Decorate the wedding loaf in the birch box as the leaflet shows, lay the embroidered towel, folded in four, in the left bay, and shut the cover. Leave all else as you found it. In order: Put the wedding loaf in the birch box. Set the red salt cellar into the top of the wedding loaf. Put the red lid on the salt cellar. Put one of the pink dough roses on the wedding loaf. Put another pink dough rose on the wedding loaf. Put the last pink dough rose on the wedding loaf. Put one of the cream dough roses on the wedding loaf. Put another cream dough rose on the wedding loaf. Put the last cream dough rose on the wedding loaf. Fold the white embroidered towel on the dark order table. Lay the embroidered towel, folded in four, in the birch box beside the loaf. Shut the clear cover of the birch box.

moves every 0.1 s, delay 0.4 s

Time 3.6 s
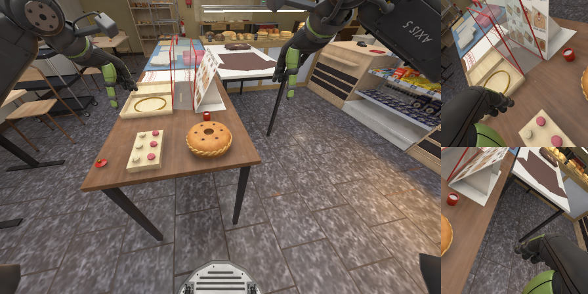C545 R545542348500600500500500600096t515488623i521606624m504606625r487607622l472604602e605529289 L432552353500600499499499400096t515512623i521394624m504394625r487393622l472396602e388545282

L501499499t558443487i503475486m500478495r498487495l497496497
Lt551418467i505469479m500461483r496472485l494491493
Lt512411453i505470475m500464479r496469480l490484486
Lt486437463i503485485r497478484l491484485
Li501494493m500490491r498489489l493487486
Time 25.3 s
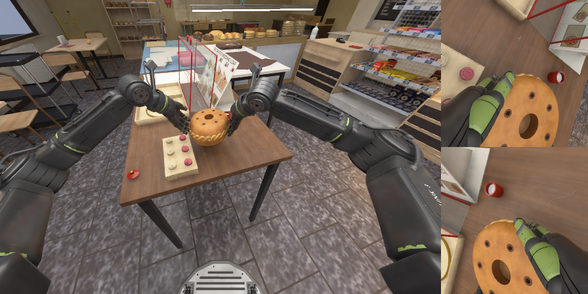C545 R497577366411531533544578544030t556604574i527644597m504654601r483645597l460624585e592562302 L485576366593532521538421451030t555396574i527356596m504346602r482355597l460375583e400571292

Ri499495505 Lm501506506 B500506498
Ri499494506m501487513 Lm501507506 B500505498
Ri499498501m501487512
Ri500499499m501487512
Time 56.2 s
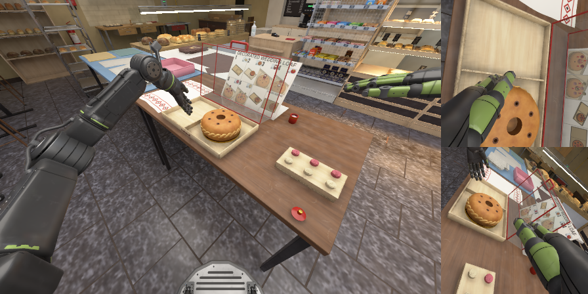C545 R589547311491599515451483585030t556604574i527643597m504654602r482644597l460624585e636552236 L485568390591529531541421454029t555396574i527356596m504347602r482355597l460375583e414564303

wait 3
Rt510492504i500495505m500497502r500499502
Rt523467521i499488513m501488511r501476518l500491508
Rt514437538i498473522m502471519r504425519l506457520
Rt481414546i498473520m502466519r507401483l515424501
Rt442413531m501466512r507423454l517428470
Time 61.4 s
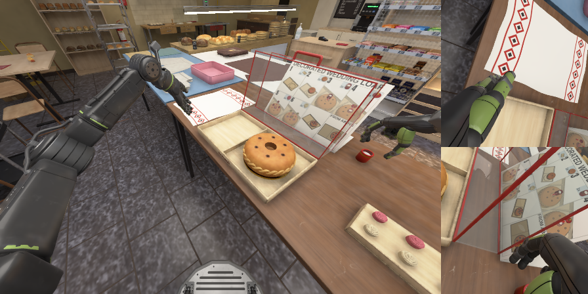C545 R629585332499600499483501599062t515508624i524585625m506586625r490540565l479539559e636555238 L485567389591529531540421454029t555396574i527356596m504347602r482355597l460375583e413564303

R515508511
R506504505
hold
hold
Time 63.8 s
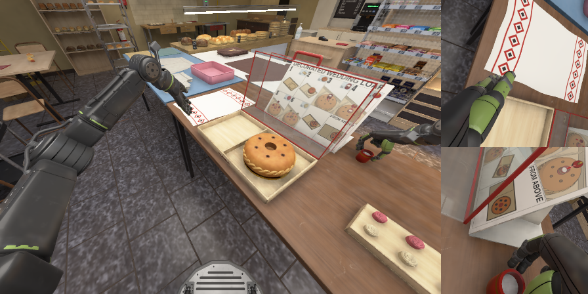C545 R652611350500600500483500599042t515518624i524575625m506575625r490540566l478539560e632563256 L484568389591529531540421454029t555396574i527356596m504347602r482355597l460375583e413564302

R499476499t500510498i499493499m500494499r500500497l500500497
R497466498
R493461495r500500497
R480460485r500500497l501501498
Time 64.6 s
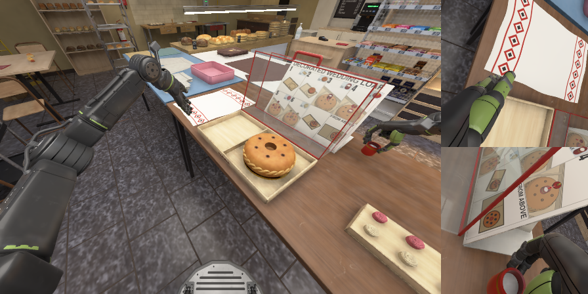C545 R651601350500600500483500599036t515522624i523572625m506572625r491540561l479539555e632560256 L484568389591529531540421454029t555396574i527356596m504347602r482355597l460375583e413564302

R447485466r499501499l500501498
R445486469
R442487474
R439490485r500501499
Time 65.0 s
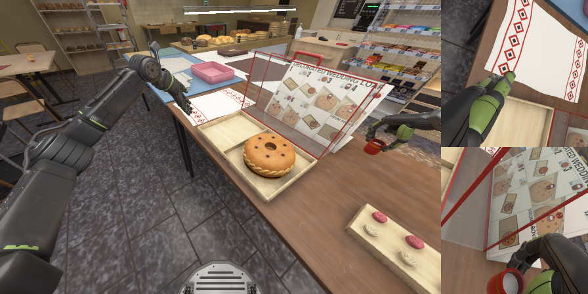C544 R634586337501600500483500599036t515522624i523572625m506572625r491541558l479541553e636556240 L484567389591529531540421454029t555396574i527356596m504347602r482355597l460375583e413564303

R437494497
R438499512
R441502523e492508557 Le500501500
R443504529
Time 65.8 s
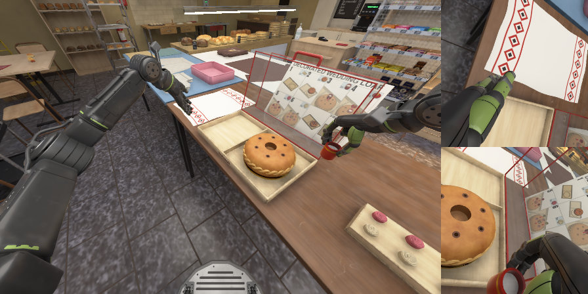C544 R585580328500600500483500599036t515522624i523572625m506572625r490542556l478542551e635556248 L485567390591529531540421454029t555396574i527356596m504347602r482355597l460375583e414564303

R469507516
R477508512
R483509508
R491506504
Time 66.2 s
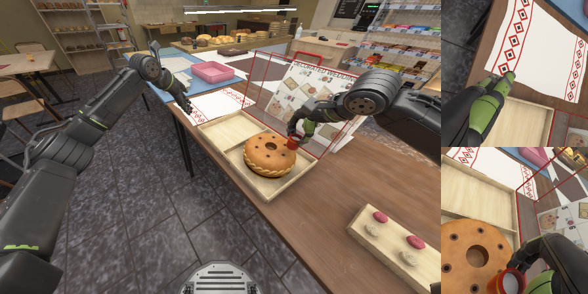C545 R563582341500600499483501599036t515522624i523572625m506572625r490542556l478542551e625558273 L485567389591529531540421454029t555396574i527356596m504347602r482355597l460375583e414564302

hold
hold
hold
hold
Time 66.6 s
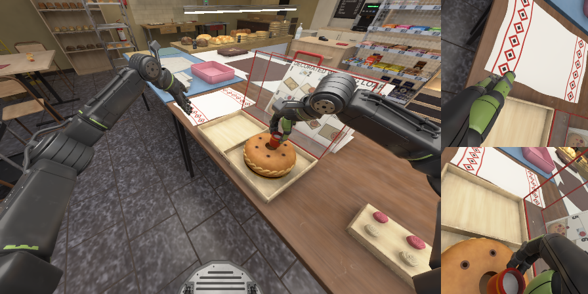C545 R553585346500600500483500599036t515522624i523572625m506572625r490542556l478542551e618560282 L485567389591529531540421454029t555396574i527356596m504347602r482355597l460375583e414564302

hold
R500499498
hold
hold
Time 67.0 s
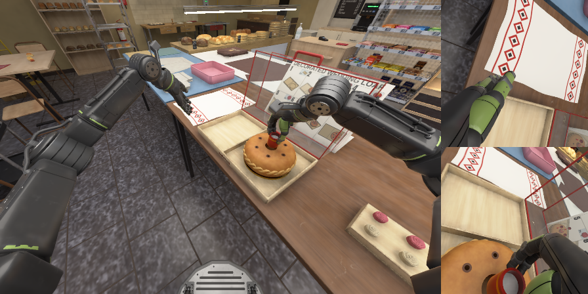C545 R552587347500600500483500599036t515522624i523572625m506572625r490542556l478542551e618561283 L485567389591529531540421454029t555396574i527356596m504347602r482355597l460375583e414564302

hold
R499500500
R498502500
R497503500
R497504500
R498504500
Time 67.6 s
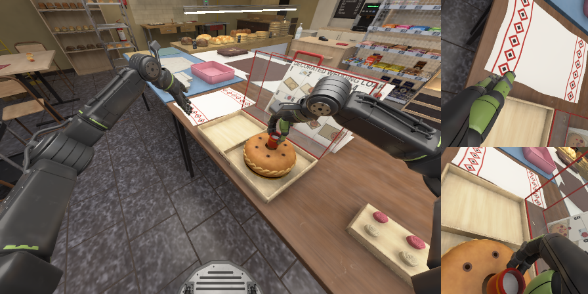C545 R552587347500600500483500599036t515522624i523572625m506572625r490542556l478542551e618561282 L485567389591529531540421454029t555396574i527356596m504347602r482355597l460375583e414564302

R499504499
R500504499
R500505499
R500505499
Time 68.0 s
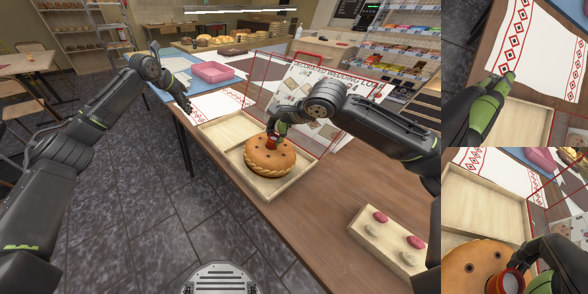C545 R551589347500600500483500599036t515522624i523572625m506572625r490542556l478542551e617561283 L485567389591529531540421454029t555396574i527356596m504347602r482355597l460375583e414564302

R500504498
R500504499e501499499
R499504499
R500504499
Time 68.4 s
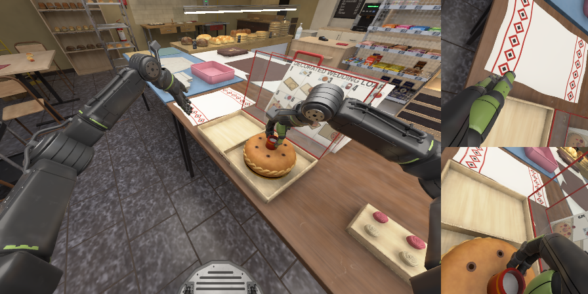C545 R551591348500600500483500599036t515522624i523572625m506572625r490542556l478542551e617563283 L485567389591529531540421454029t555396574i527356596m504347602r482355597l460375583e414564302

R500505499
R500504499
hold
hold
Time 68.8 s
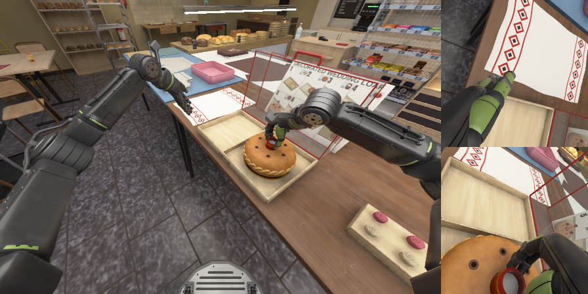C545 R551593348500600500483500599036t515522624i523572625m506572625r490542556l478542551e618563282 L485567389591529531540421454029t555396574i527356596m504347602r482355597l460375583e414564302

Rt501509498i500496499r500501500
Rt500504500i500498500m500498500
Rt500499500i500501500m500501500r500499500
Rt500497500i500503500m500503500r500499500
Rt500496500i500505500m500505500
Rt500495500i500506500m500506500r500500503l500499503
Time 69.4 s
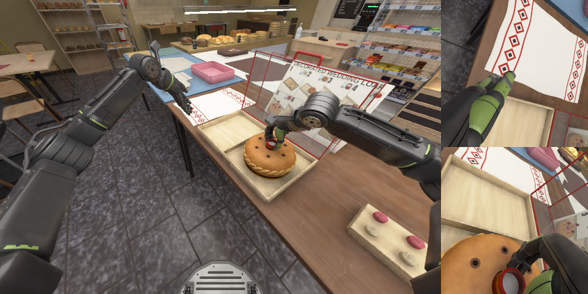C545 R551595348500600500483500599037t515521624i524572625m506572625r490543556l478542551e618564282 L485567389591529531540421454029t555396574i527356596m504347602r482355597l460375583e414564302

Ri500504500m500504500r500499504
Rr500497505l501498506
Rr500499506l500499504 L499499498
R500490499l500499502 L493496491503504504500
R500479499501499500500r500501503l500500502 L484493481507510509500
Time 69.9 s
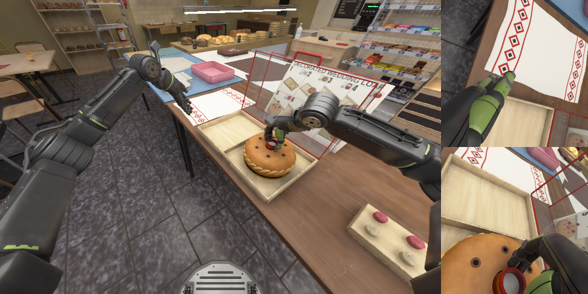C545 R551595347500600500483500599047t514516624i524578625m506578625r490542558l478541552e618564282 L485567389591529531540421454029t555396574i527356596m504347602r482355597l460375583e414564302

R503470496r500500502 L476489472510515513500
R507467493 L471488467511517515500
R509471493l500500502 L470487465512518517500
R509478495 L470487464513519517500
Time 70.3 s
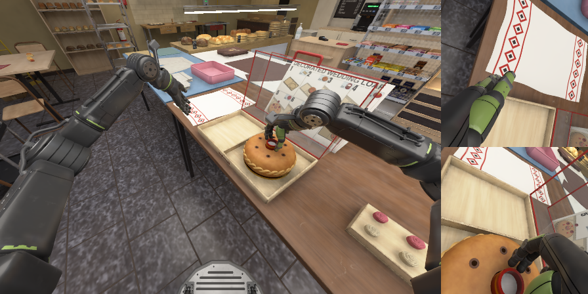C545 R551593347500600500483500599049t514515624i524579625m506579625r490540564l478539557e618563282 L483567387591532528542424450029t555396574i527356596m504347602r482355597l460375583e412564302

R506487497 L471487464512519517500
L471488464512519517500
L471488464512519517500
L471487464513519517500
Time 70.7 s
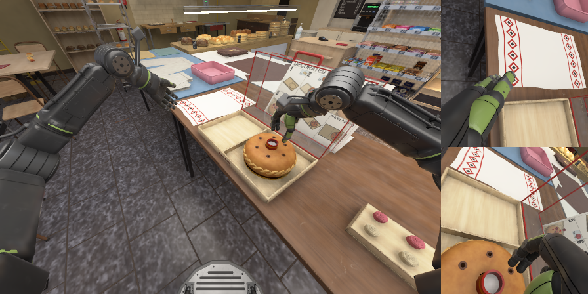C545 R554581346500600501482499598049t514515624i524579625m506579625r490540566l478539559e619559281 L471563373586549512542444428029t555396574i527356596m504347602r482355597l460375583e400562295

L472487463513519517500e478492473
L472487463512519517500e480491473
L472488463512519517500e481492471
L472488463512519517500
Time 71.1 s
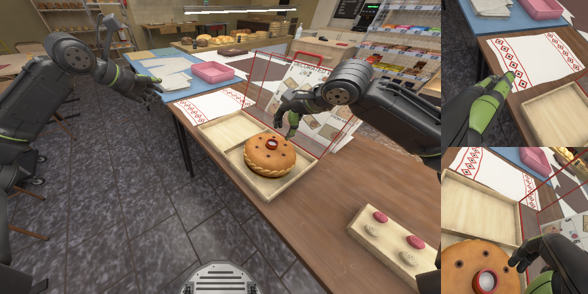C545 R555579345500600501482499598049t514515624i524579625m506579625r490540566l478539559e620557281 L459559359575566502532466412029t555396574i527356596m504347602r482355597l460375583e389560284

L472487463512519517500
L472488462512519517500
L472489462513519517500
L472489462513519518500
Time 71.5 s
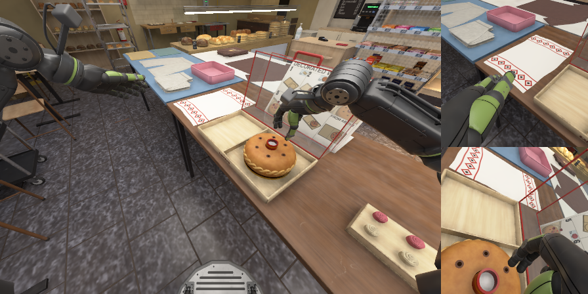C545 R555579345500600501482499598049t514515624i524579625m506579625r490540566l478539559e620557281 L446555343556583497511489401029t555396574i527356596m504347602r482355597l460375583e380557272

L473489463512518517500
L475489464511517516500
L479491470509515513500
L485494478507511510500
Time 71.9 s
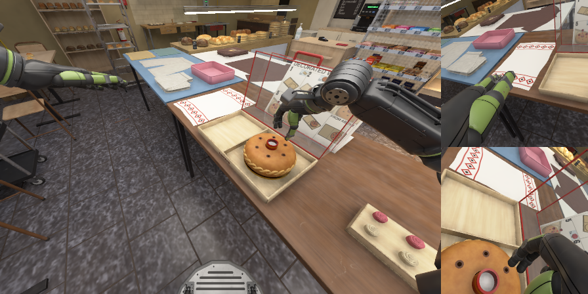C544 R555579345500600501482499598049t514515624i524579625m506579625r490540566l478539559e620557281 L431550326530595503479510403029t555396574i527356596m504347602r482355597l460375583e373555257

L492497488504506506500
hold
hold
L501499500
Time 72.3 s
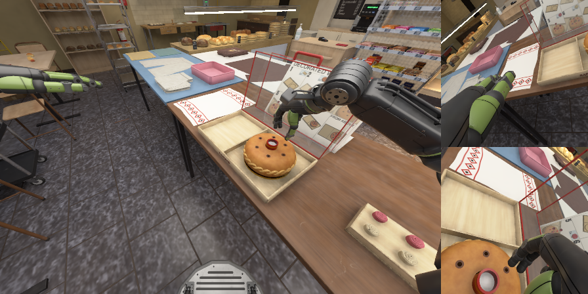C544 R555579346500600501482499598049t514515624i524579625m506579625r490540566l478539559e620558281 L421547314513598512457517411029t555396574i527356596m504347602r482355597l460375583e369553241

hold
hold
hold
R502499499 L502499499
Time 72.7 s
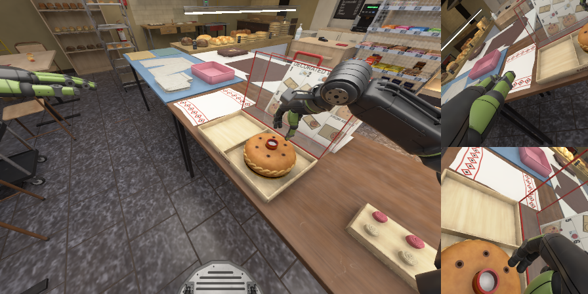C544 R555579346500600501482499598049t514515624i524579625m506579625r490540566l478539559e620558281 L418546311508598515451517415029t555396574i527356596m504347602r482355597l460375583e369552237

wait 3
B501501498
B503507492
B507516481
B512525468
B516533457
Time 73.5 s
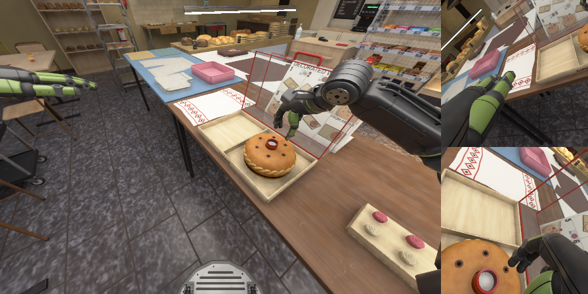C544 R556579346500600501482499598049t514515624i524579625m506579625r490540566l478539559e620558281 L419546311508598515451517415029t555396574i527356596m504347602r482355597l460375583e369553237

B520541448
B524547439
B528552432
B530556427
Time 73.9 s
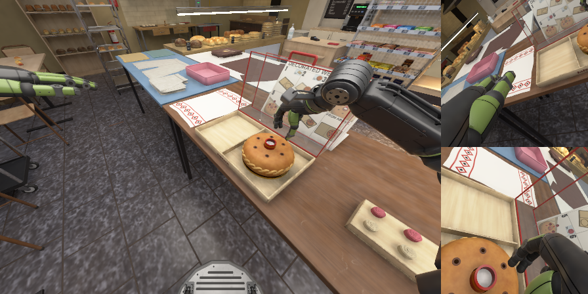C544 R555579346500600501482499598049t514515624i524579625m506579625r490540566l478539559e618558281 L418546311508598516451517415029t555396574i527356596m504347602r482355597l460375583e366553241

B531558424
B532559422
B532559422
B531558423
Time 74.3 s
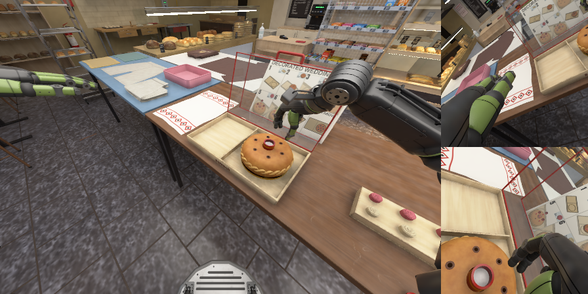C544 R556579346500600501482499598049t514515624i524579625m506579625r490540566l478539559e618558280 L419546311508598515451518415029t555396574i527356596m504347602r482355597l460375583e366553243

B529555427
B527551433
B524546440
B520540449
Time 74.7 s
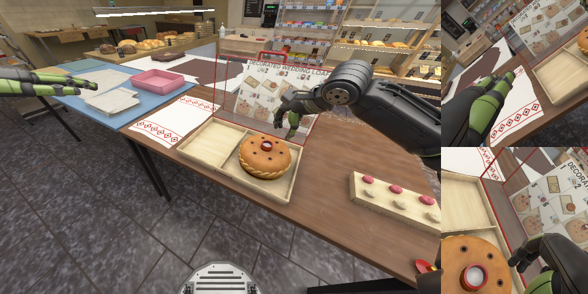C544 R556579346500600501482499598049t514515624i524579625m506579625r490540566l478539559e620558281 L419547311509598515451518415029t555396574i527356596m504347602r482355597l460375583e369553238

B515532459
B511524469
B507515480
hold
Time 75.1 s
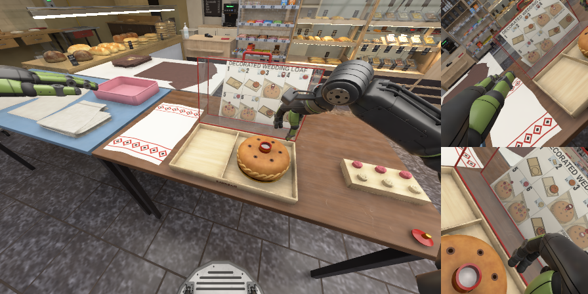C544 R556579346500600501482499598049t514515624i524579625m506579625r490540566l478539559e621558281 L419547311509598515451517414029t555396574i527356596m504347602r482355597l460375583e370553238

hold
hold
hold
hold
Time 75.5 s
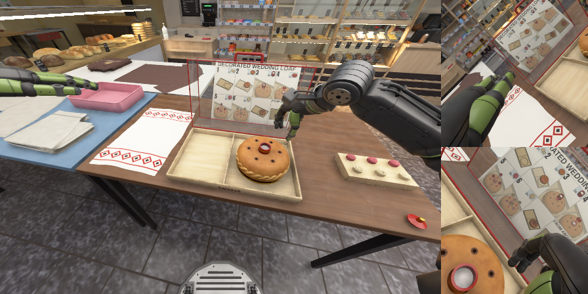C545 R557579345500600501482499598049t514515624i524579625m506579625r490540566l478539559e622558280 L419547311509598515451517415029t555396574i527356596m504347602r482355597l460375583e370552237

hold
hold
hold
hold
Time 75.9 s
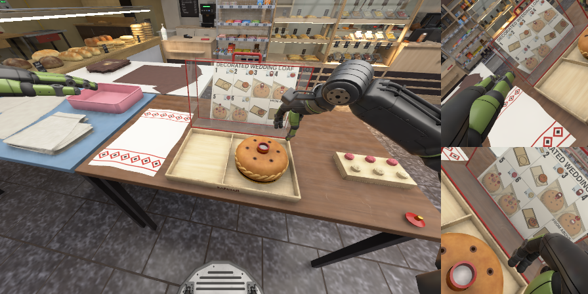C544 R556579346500600501482499598049t514515624i524579625m506579625r490540566l478539559e620558281 L419546311508598515451517415029t555396574i527356596m504347602r482355597l460375583e368553238

R511499492500498500500t501505500i500495500m500495500
R523500485500496500500
R535500477500494500500i500495500m500495500
R543501471500493500500t500504500i500496500m500496500
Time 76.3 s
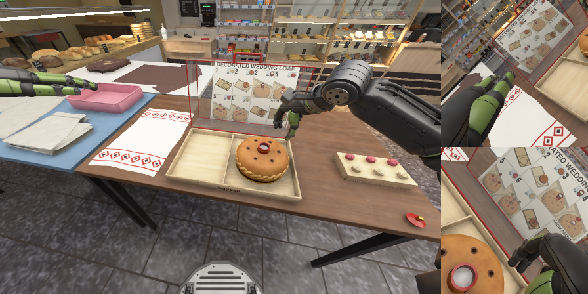C544 R556579346500600501482499598049t514515624i524579625m506579625r490540566l478539559e620558281 L419547311509598515451517414029t555396574i527356596m504347602r482355597l460375583e369553237

R547500469500492501500i500499500m500498500
R548501468499492501500t500507499i500497500m500497499r500501498l501500498
R549501468499492500500t500501500i500499500m500499500r499500500l501500500
R549500468500492500500t500504499i500496499m500497499r500500499l500500499
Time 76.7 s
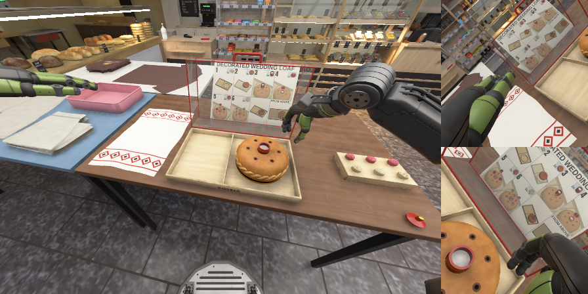C544 R564579340501600501477500597040t515519624i524574625m506574625r490540566l478539559e626558272 L419547311509598515451517414029t555396574i527356596m504347602r482355597l460375583e369552237

R549500468500492500500t500498500i500500501m500500501r500500502l500500501
R549501468500492500500i500501500r500500501
R549502469499492500500t500498501e497491454
R549502470499492500500e495495460
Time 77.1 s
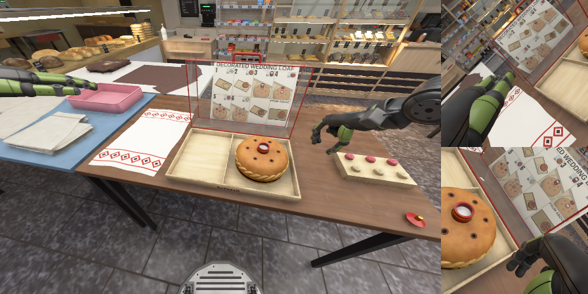C544 R582580329500600500467500594033t515524624i524572625m506571625r490540565l479539559e636556246 L419546311509598515451517415029t555396574i527356596m504347602r482355597l460375583e369553237

R549505471500493500500e494498466
R550508472500494500500
R550511473499495499500
R549515474499496499500
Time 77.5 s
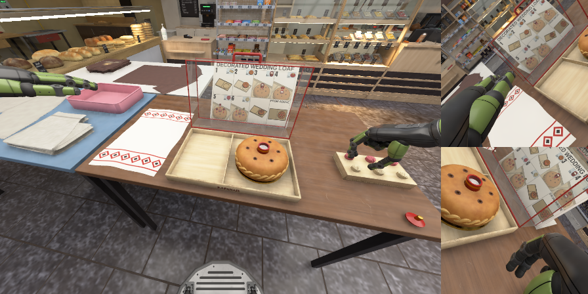C544 R606580313500600500455499589034t515523624i524571625m506571626r490540566l479539559e636551223 L419546311508598515451517415029t555396574i527356596m504347602r482355597l460375583e369553238

R547519476
R544523478500498500500
R535528483
R524531488500499499500
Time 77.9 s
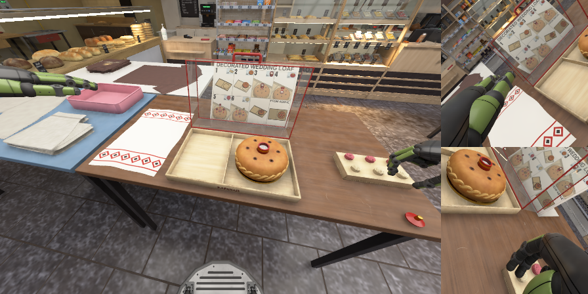C544 R627584301499600500447499585034t515523625i524572625m506571626r490540566l479539559e634550210 L419546311508598515451518415029t555396574i527356596m504347602r482355597l460375583e369553238

R515526493
R509518496
R504509499
hold
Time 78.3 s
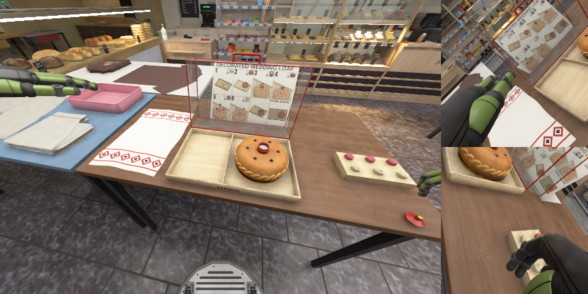C544 R645594291499600500445499583034t515523625i524572625m506571626r490540566l479539559e632551205 L419546311508598515451518415029t555396574i527356596m504347602r482355597l460375583e369553238

hold
hold
hold
hold
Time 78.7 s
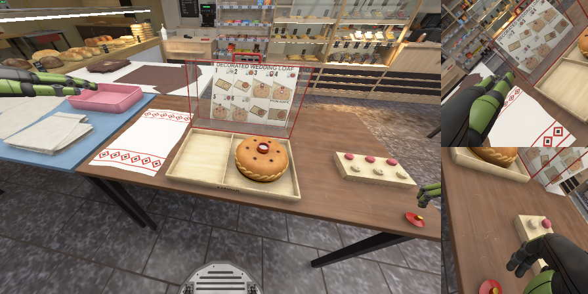C544 R650603289500600500444499583034t515523625i524572625m506571626r490540566l479539559e632551205 L419546311508598515451517415029t555396574i527356596m504347602r482355597l460375583e369553238

R499500502
R498500502
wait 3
R501507499
R502516499
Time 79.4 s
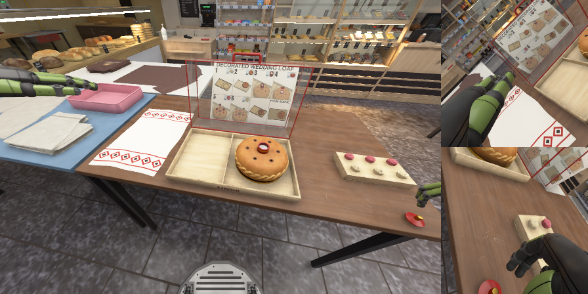C544 R650603289500600500444500583034t515523625i524572625m506571626r490540566l479539559e632551205 L419546311508598515451517415029t555396574i527356596m504347602r482355597l460375583e369553238

R502520499
R501519500499499500500
R500516500
R499513500t500506500i500496501m500494500
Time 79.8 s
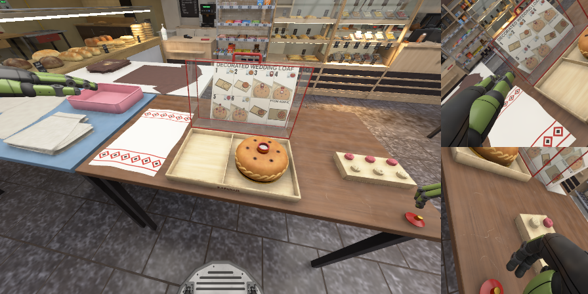C544 R650604289500600500444500583034t515523625i524572625m506571626r490540566l479539559e632552205 L419546311508598515451517415029t555396574i527356596m504347602r482355597l460375583e369553238

R499507500
Ri500495500m500494500
Rt500505500i500493500m500494500
Rt500504500i500493500m500494500
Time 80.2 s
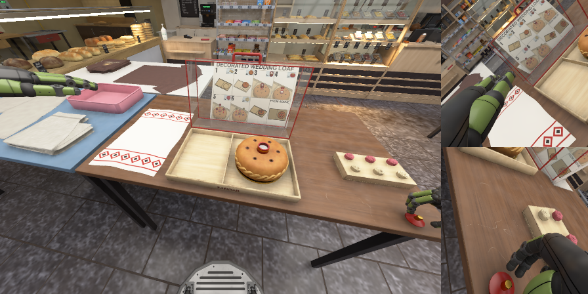C544 R651613289500600499444500583034t515523625i524572625m506571626r490540566l479539559e633552207 L419546311508598515451517415029t555396574i527356596m504347602r482355597l460375583e369553238

Rt500504500i500494500m500494500
Rt500505500i500493500m500494500
Rt500505500i500493500m500494500
Rt500505500i500493500m500494500
